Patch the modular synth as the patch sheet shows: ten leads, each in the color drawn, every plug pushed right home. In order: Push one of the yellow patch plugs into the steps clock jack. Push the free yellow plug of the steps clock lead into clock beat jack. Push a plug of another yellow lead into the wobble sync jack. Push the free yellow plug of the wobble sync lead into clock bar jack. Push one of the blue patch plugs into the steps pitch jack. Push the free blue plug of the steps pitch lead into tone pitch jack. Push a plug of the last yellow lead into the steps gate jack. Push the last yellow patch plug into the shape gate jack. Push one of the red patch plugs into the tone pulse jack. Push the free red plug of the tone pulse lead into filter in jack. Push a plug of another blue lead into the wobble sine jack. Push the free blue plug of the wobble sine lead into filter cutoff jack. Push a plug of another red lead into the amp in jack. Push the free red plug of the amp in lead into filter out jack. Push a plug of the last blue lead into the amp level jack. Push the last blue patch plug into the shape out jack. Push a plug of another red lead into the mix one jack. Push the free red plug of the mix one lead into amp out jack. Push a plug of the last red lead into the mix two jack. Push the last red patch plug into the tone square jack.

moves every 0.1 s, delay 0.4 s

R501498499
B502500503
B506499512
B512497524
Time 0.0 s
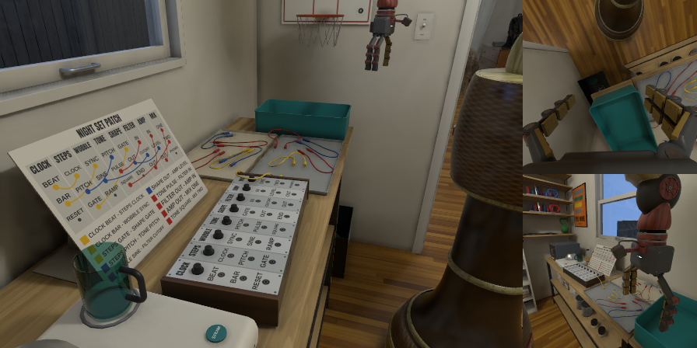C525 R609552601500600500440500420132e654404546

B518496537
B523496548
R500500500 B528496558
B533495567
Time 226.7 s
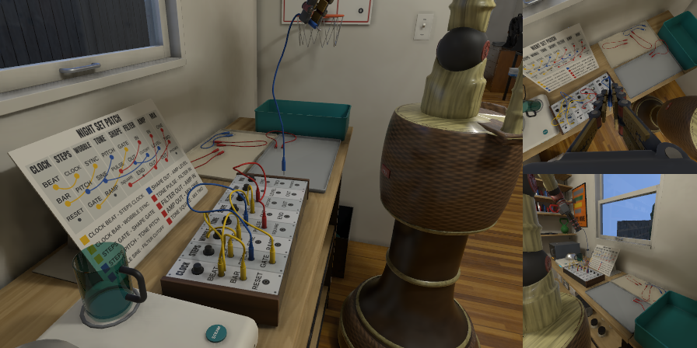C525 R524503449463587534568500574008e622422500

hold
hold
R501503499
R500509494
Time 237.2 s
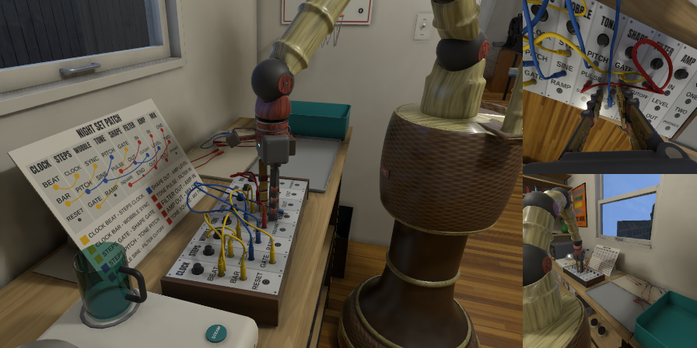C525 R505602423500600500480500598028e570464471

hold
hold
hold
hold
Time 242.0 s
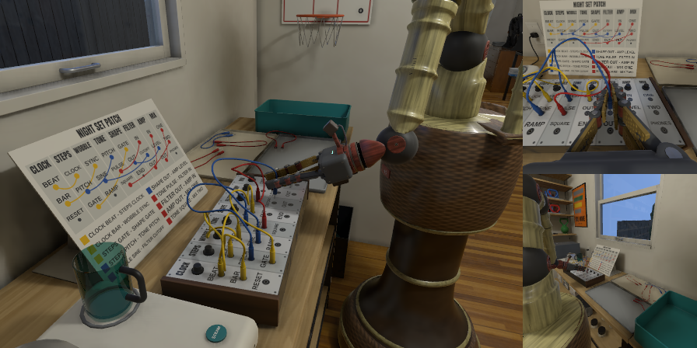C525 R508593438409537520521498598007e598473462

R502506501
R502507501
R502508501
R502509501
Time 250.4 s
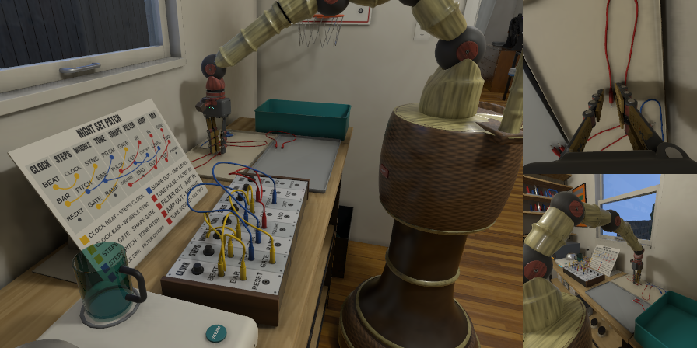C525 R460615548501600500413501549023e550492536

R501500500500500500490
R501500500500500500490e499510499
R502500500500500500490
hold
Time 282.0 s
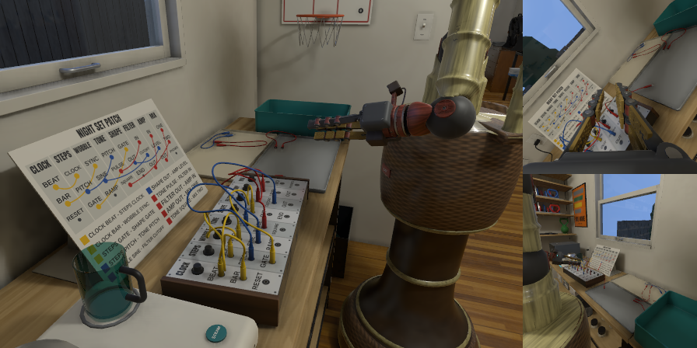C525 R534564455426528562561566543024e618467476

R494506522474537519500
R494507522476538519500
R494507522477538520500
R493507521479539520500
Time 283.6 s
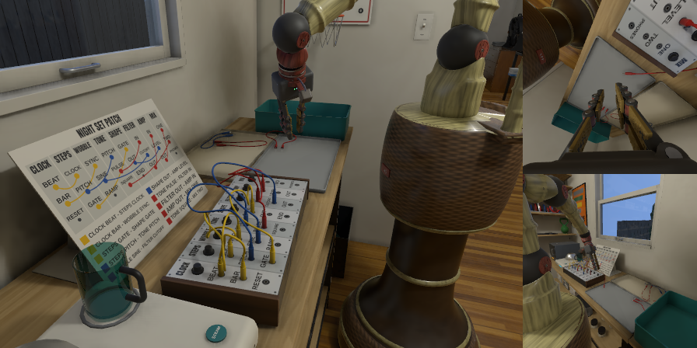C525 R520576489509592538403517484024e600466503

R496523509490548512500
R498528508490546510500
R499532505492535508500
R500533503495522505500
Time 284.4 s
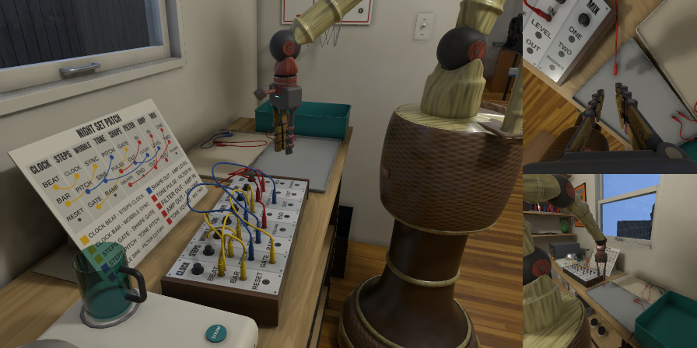C525 R516596497501600501454500589024e601470514

hold
hold
hold
R501498501
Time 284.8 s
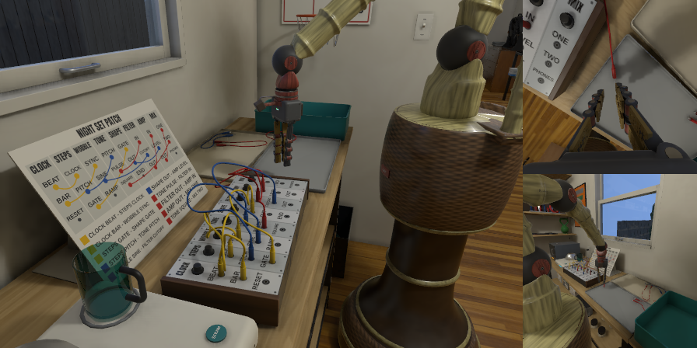C525 R516602497500600500459500591024e600471514

hold
hold
hold
hold
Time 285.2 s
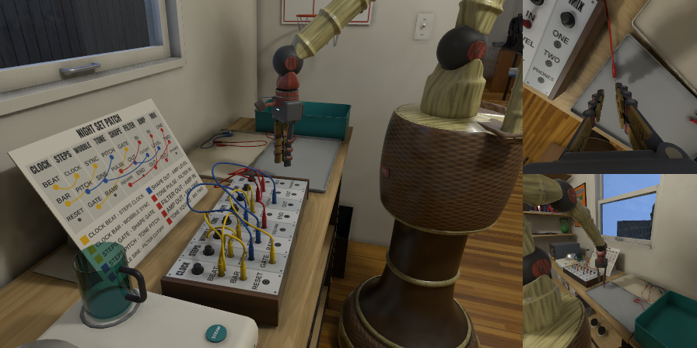C525 R516602497500600500458500591024e601471514

hold
hold
hold
hold
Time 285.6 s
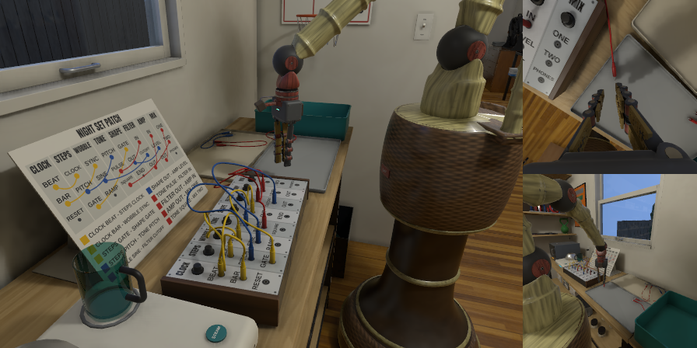C525 R516602497500600500458500591024e601471514

hold
hold
R494502500499499502496
R486506499498497505500
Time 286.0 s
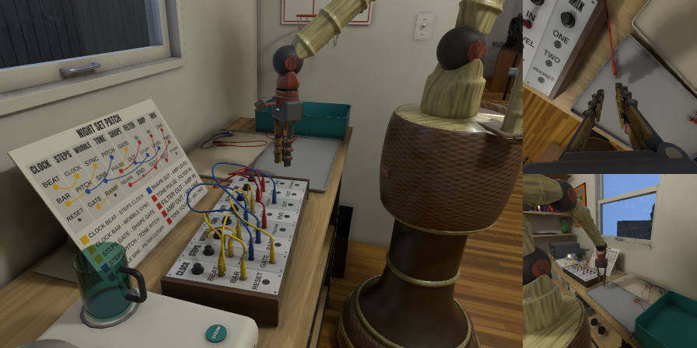C525 R516602497500600500458500591024e601471514

R476514497495494510500
R470520496493492514500
R475523498494494512500
R485521500
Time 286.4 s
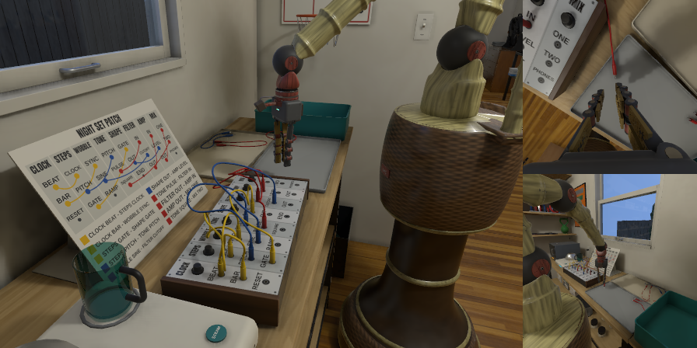C525 R515602497499600499458500591024e600472514

R494515500
R499508500
R501502501
hold
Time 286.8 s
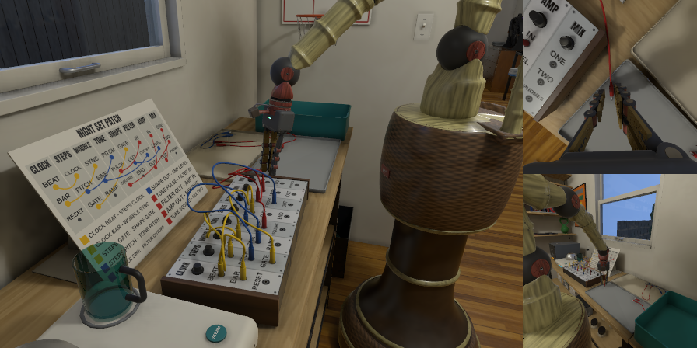C525 R504611495485598491450500586020e595478514

hold
hold
hold
R502502501500500500480
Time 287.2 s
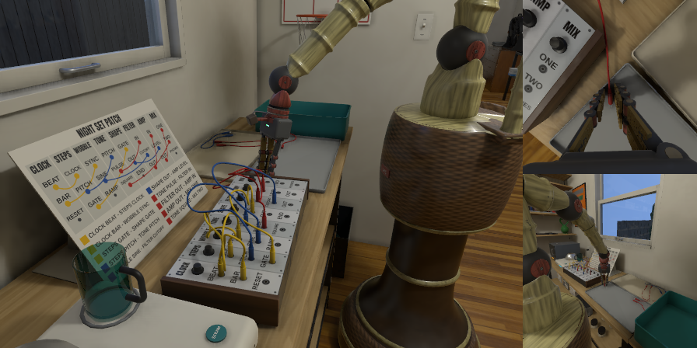C525 R503614495484598490449500586020e594479514

hold
hold
hold
hold
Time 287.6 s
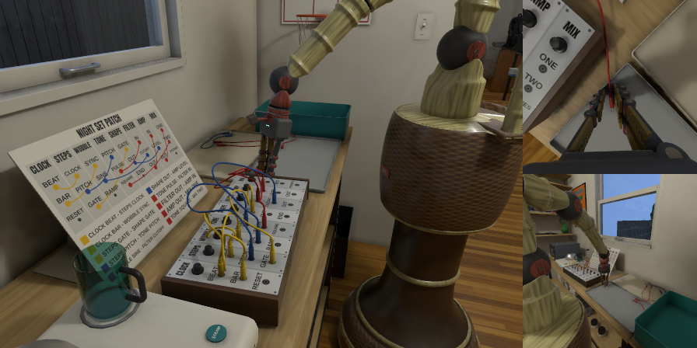C525 R503614495483598490449500586020e594479514

hold
hold
hold
hold
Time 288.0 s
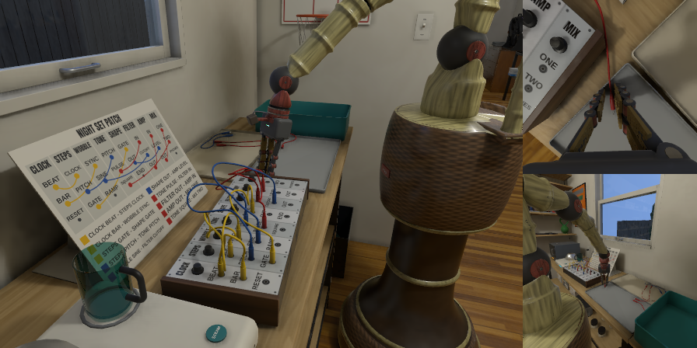C525 R503614495483598489449501586015e594479514

R502500501
hold
hold
R502492500
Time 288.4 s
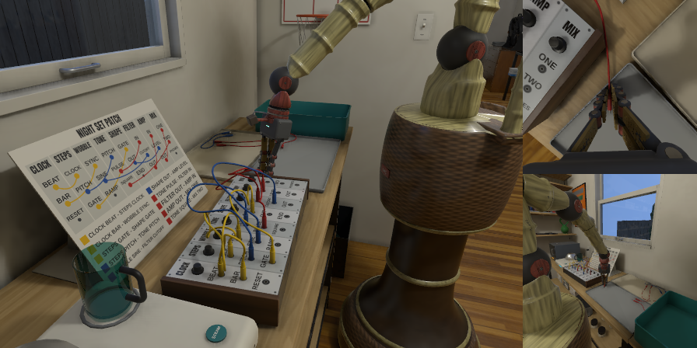C525 R503615495483598490449500586007e594480514

R502481499500499500500
R501461497501497500500
R503446496503491498500
R503441495509478495500
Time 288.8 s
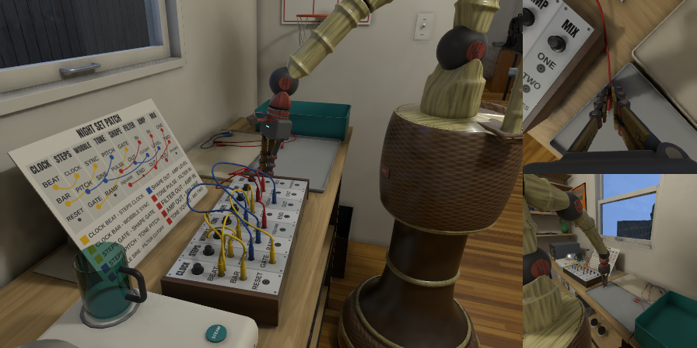C525 R503615495484598490449500586006e595479514

R503447495514464491500
R501457494516456489500
R501465492516454488500
R503469489516453487500
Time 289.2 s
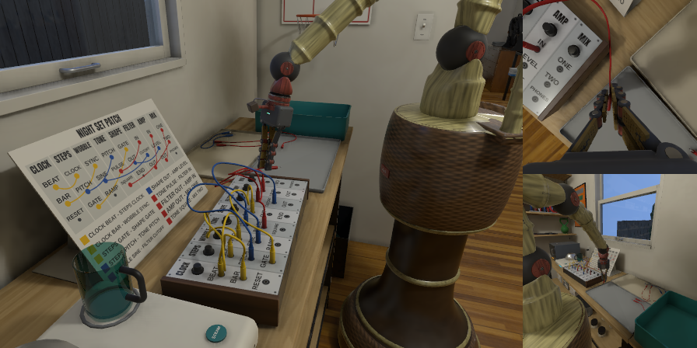C525 R504599493485599492442498581006e600470514

R504469487515453486500
R504470484515454486500
R503473482515454485500
R503476479515454484500
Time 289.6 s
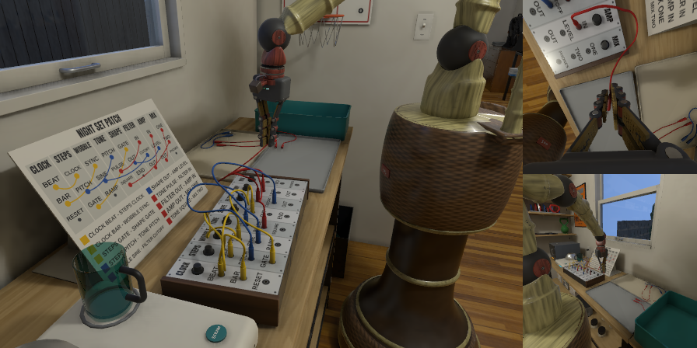C525 R504584490497600507409495540006e596466510

R502477477515455484500
R503478477516456483500
R503477477517457483500
R503478477517458482500
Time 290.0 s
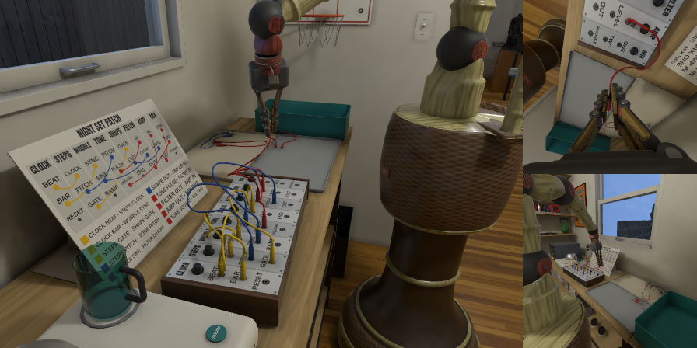C525 R505571483504595532406515469006e591463498

R502477477517458481500
R502478477519458480500
R502478477520459481500
R503478476521460481500
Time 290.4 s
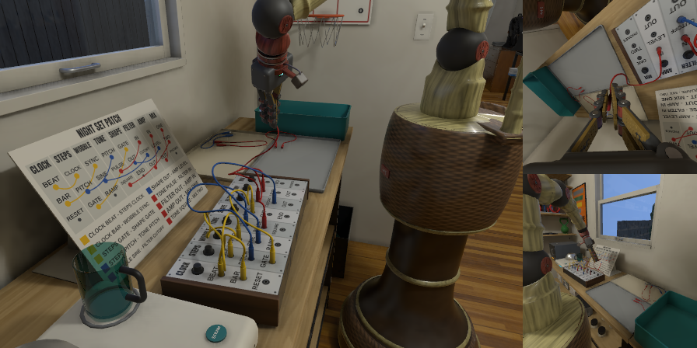C525 R506563474500585552441542431006e589464489

R502477476522461481500
R502477476524462481500
R502477476525463481500
R502478476526464482500
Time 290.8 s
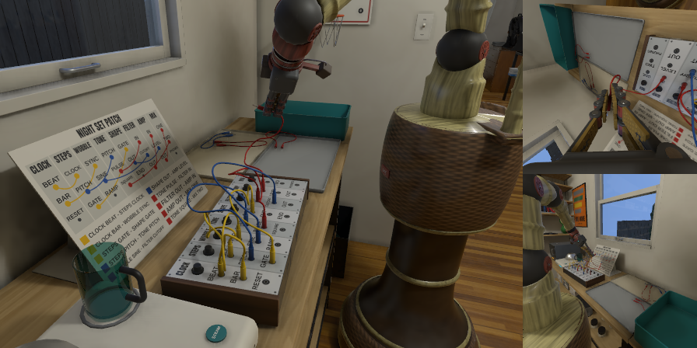C525 R507555464484571569501570429006e592463479

R502480475527465483500
R502486474529465484500
R503495474530466485500
R503510481531467487500
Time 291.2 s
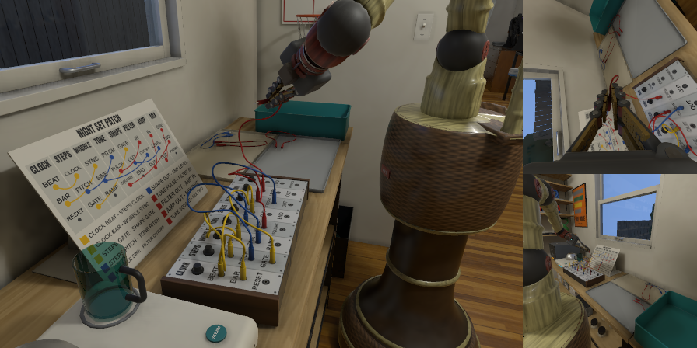C525 R507546453461553575551581470006e598461472

R502523488532467488500
R502530496533468490500
R502532499533469492500
R503539500533470494500
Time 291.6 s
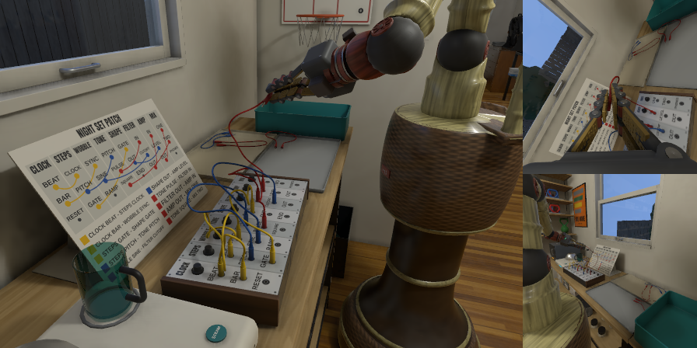C525 R508541441431533565567563539006e606459468

R504547500532472496500
R504556501522480498500
R505562501511489499500e480542475
R509560499
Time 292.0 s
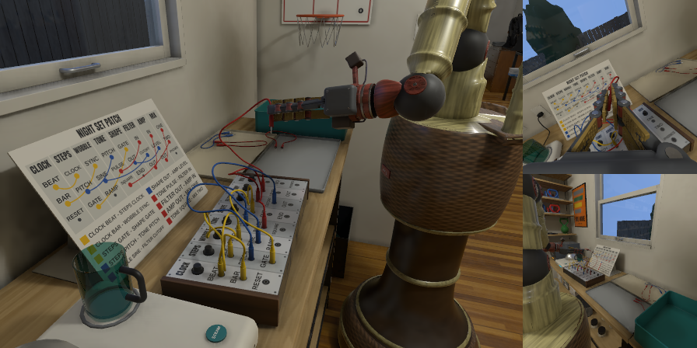C525 R509553438410517541544524587006e608463468

R514552498
R517536499
R517521500
R512509500
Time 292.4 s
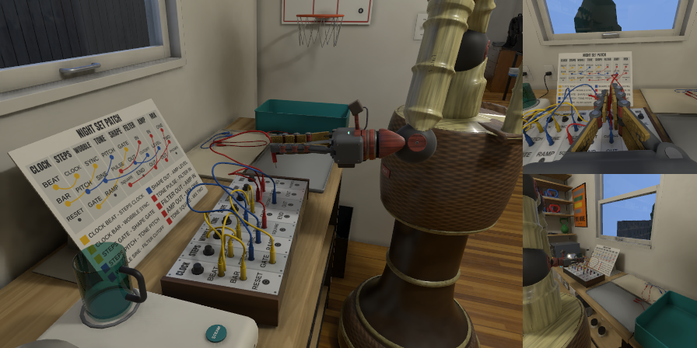C525 R510573437403510522522498597006e603473463

R507505500500500500500
hold
hold
hold
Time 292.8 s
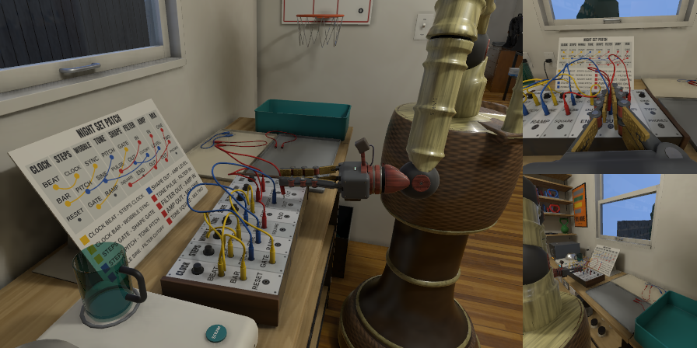C525 R516590436403510521521497598006e603486455

hold
hold
hold
R504499500505500502500
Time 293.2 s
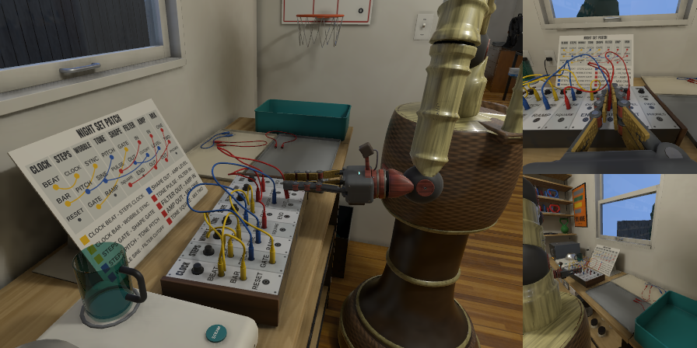C525 R517592436403510521521497598006e603487454

R506500499509500504500
R507500499512499505500
R506500499511499504500
R505501500507500503500
R503502501
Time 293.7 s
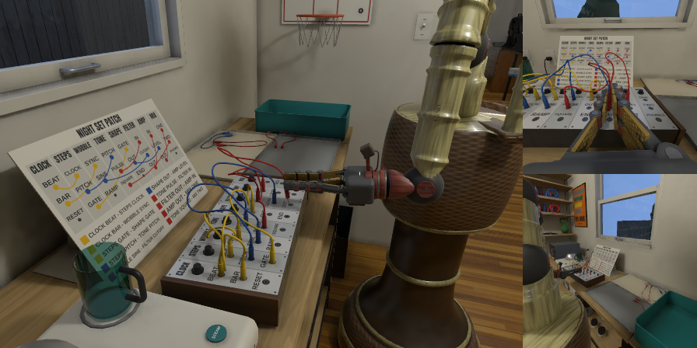C525 R518592436403508522521493597006e603488454

R501503501
R501503501
R502505501
R504506501
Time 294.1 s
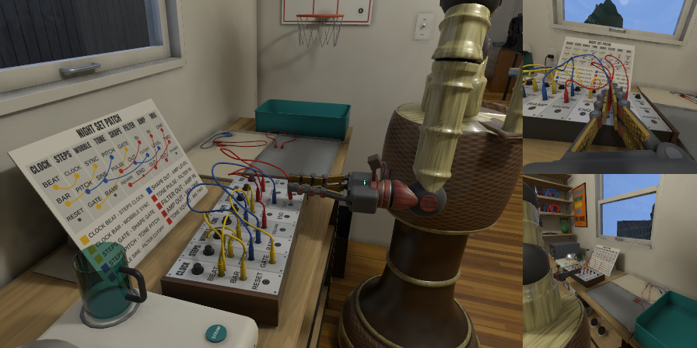C525 R520594435402500522522482596006e603494450

R504505501
hold
hold
hold
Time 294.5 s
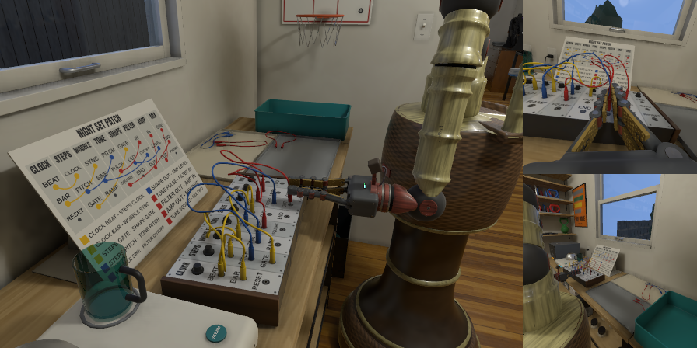C525 R520595435402499522522483596006e603496449

R502504502
R502507501
R503509501
R503510501500499498500
hold
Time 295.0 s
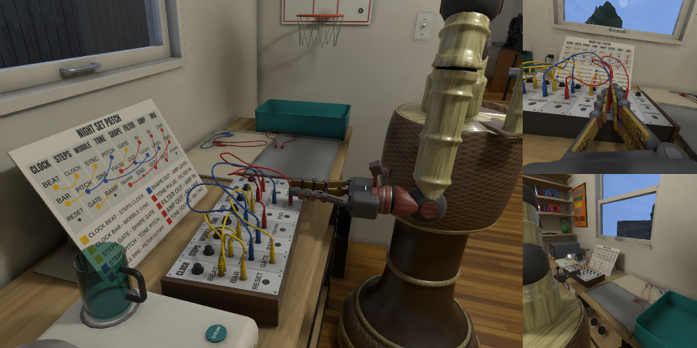C525 R521596435402499522522483596006e603497449

R502507502
hold
hold
R502503502
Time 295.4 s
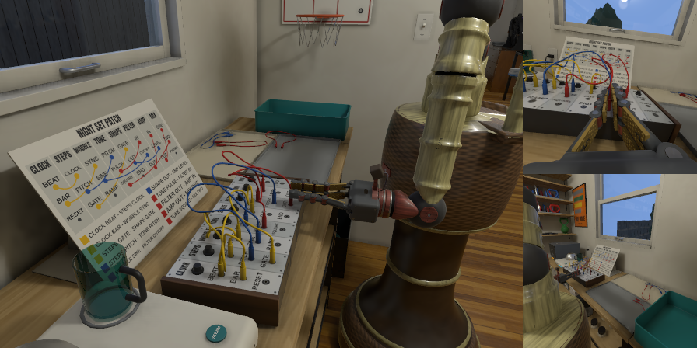C525 R521597435402497522522483596006e603500448

R502500502499500497511
hold
hold
hold
hold
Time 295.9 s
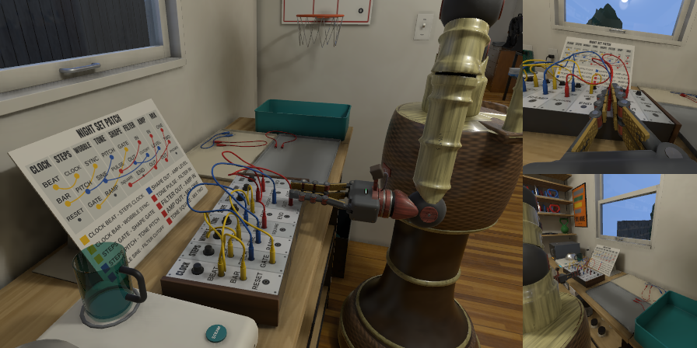C525 R521597435402497522522483596006e603500448

hold
R502497501
R508497500
R516497497
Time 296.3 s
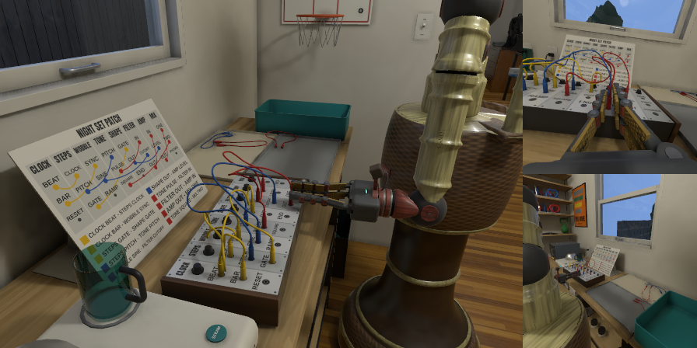C525 R521598435402499522522483596014e603499448

R533496493
R545492490500500500507
R546477495
R535459502
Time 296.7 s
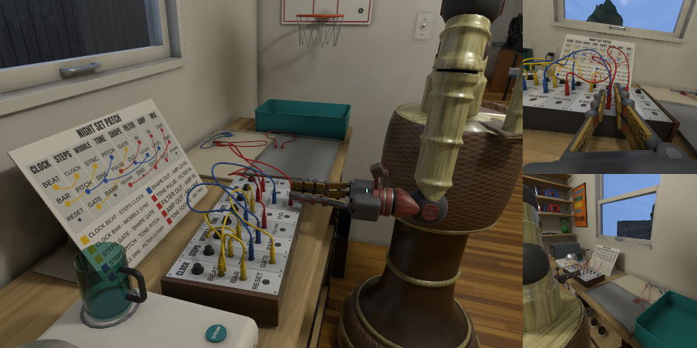C525 R522598435402500522521483596017e604498448

R518444511
R504436517499502500500
R497433520495506501500
R496433521489510501500
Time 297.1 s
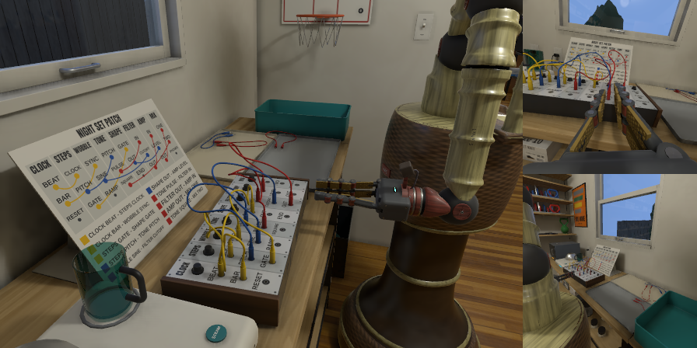C525 R538594432402500521521482596017e615494445

R494439528482517503500e504458535
R490447539476524504500
R484467549471529507500
R480484555469531509500
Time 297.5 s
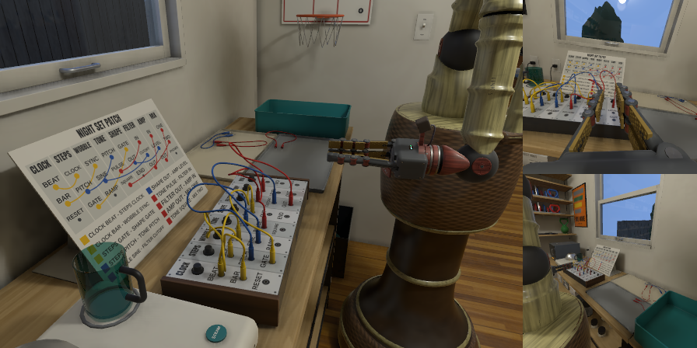C525 R542570437403501523523485596024e620471456

R479499558469533512500
R479504557469534514500
R480507557470534517500
R480507558472535518500
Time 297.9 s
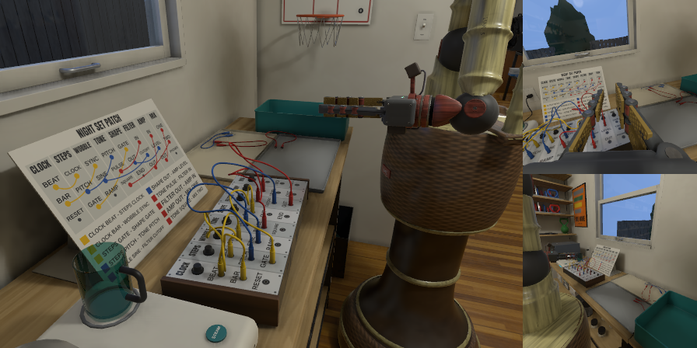C525 R537550451413509549549516585024e620456471

R481507558474535520500
R480507557475536521500
R480508557477536522500
R479507556479537523500
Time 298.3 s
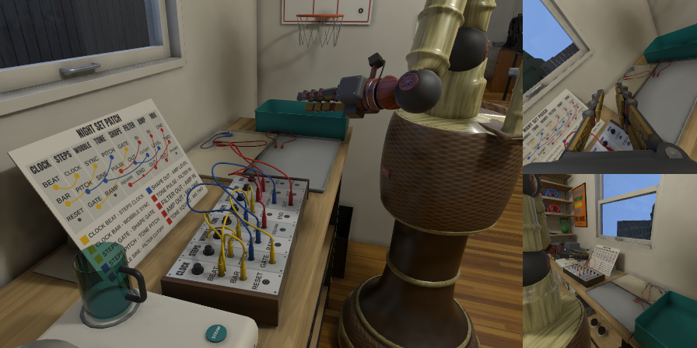C525 R527553477444526578573560533024e607456479

R480507555481537524500
R480506555482538525500
R480507555484538525500
R480507555486539525500
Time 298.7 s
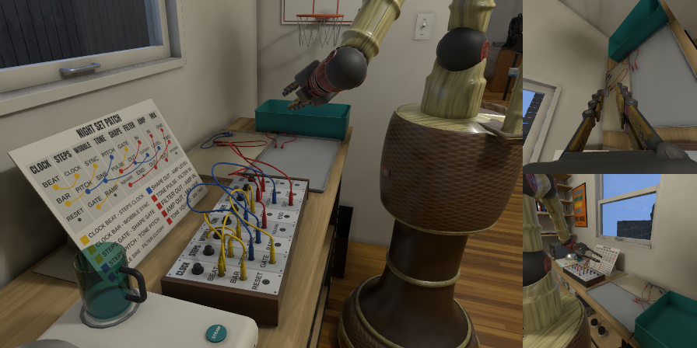C525 R519556496473542587558579480024e598456486

R480508554487539525500
R480507553488540525500
R480506553490541524500
R479507554491542523500
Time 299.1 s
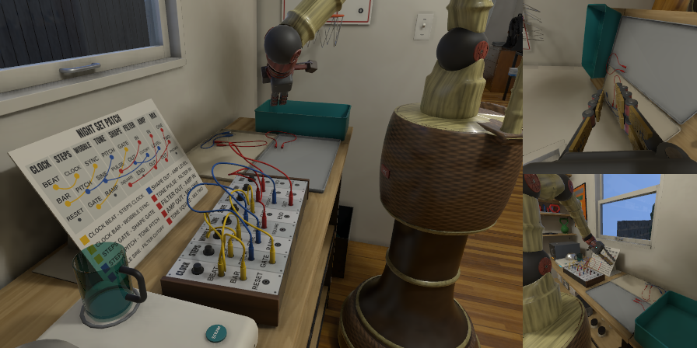C525 R508560521505562578499578438024e585459501

R479507554492542523500
R479507554493542523500
R479507553494543523500
R479507553494544522500
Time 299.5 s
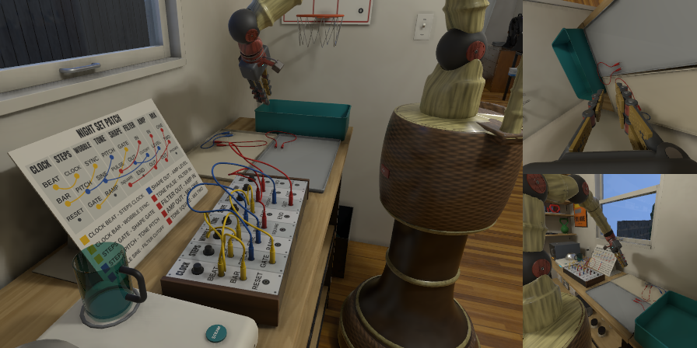C525 R500563540520577561446560442024e578461512

R478507553494544522500
R478507553494545521500
R478507552494545520500
R479509552494545520500
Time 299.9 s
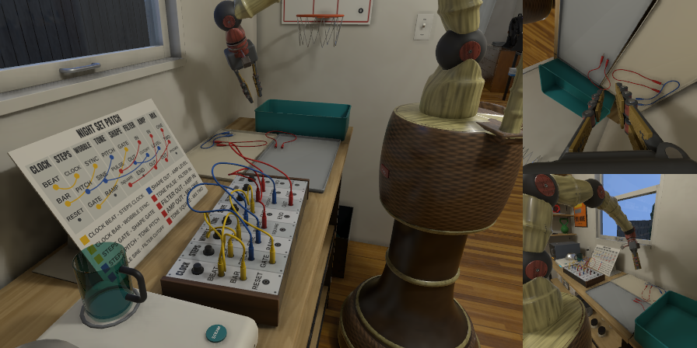C525 R490567562524590536406532484024e571465528

R479519550495543519500
R481531545495539517500
R487546530496530513500
R493554515497521509500
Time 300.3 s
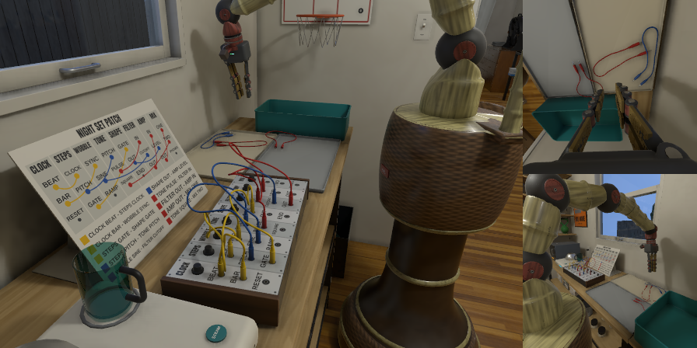C525 R480571584514598514411506545024e567471545

R498550503499512505500
R500538498500505503500
R501523496
R503514497
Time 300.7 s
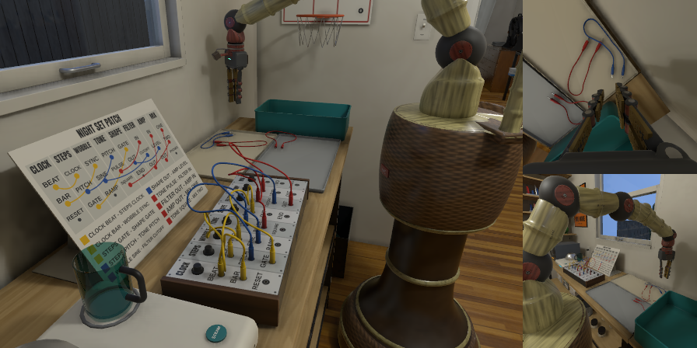C525 R471586603495600502451496587024e565483560

hold
hold
hold
hold
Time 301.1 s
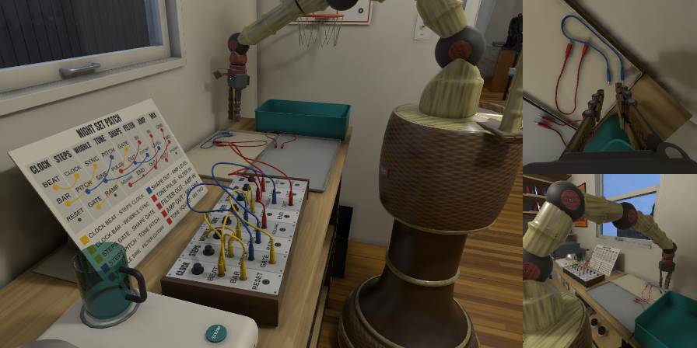C525 R471600604492600502459495591024e564488561

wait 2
R501498498
R501498497
R501498497e502516497
Re502516497
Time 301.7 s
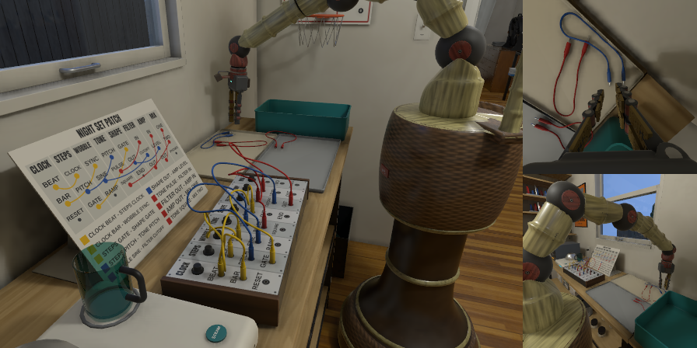C525 R471602603492600502458495591024e563488561

Re502516498
Re502516498
Re502516498
Re501516497
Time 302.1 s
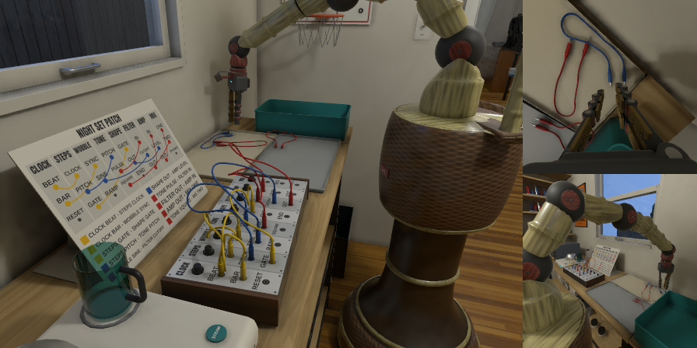C525 R471602603492600502458495591024e563488560

R499499498
R495503496
R489510494501499500500
R481520491501497500500
R479525491
R485525493
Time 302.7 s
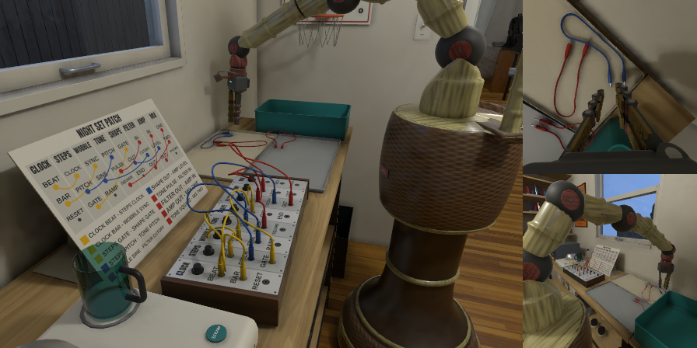C525 R470602603492600502458495591024e563491560

R494519496
R500510498
R502504499
R501500499500499501500
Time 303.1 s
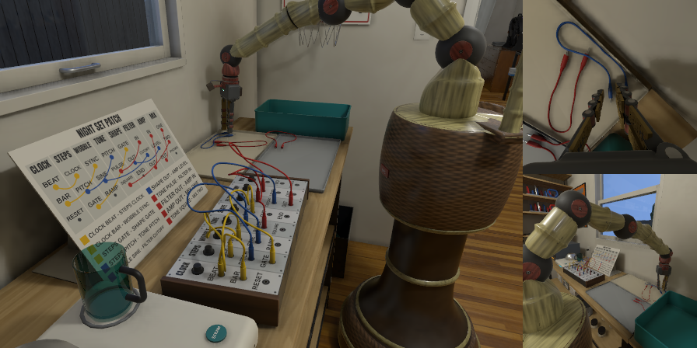C525 R463611600492600503455494589024e558498560

hold
hold
R501500499501500500476
hold
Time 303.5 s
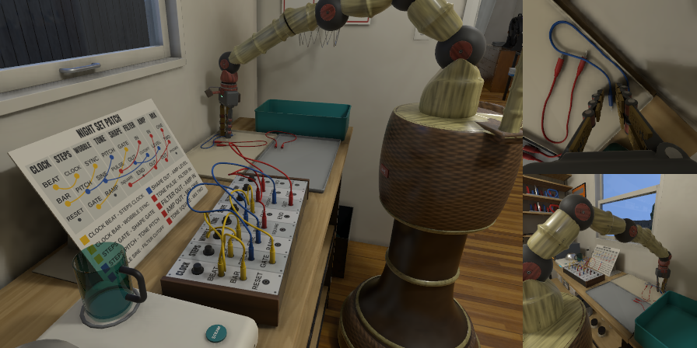C525 R462615599492600503455494589024e556502560

hold
hold
hold
hold
